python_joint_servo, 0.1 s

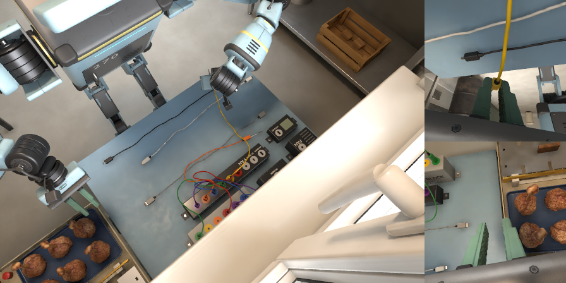R joints 151 80 -115 134 71 -68 53, 476 -334 197, 57 6 -82, 10 -99 0, 22. L joints 129 41 -117 120 114 -92 42, 318 228 76, -53 23 -82, -48 -87 6, 12. Torso joints 375. Base. Camera 780 -191 991, -28 27 -92, 64 77 3
right.servo_j([2.633, 1.393, -2.007, 2.342, 1.239, -1.184, 0.919])
right.gripper.move(0.022)
left.servo_j([2.254, 0.721, -2.035, 2.088, 1.992, -1.598, 0.737])
left.gripper.move(0.012)
torso.move(0.375)
base.move(0.000, 0.000, 0.000)

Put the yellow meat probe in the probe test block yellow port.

right.servo_j([2.636, 1.393, -2.005, 2.341, 1.243, -1.186, 0.917])
left.servo_j([2.345, 0.726, -1.936, 2.099, 2.013, -1.603, 0.654])
left.gripper.move(0.000)
torso.move(0.374)
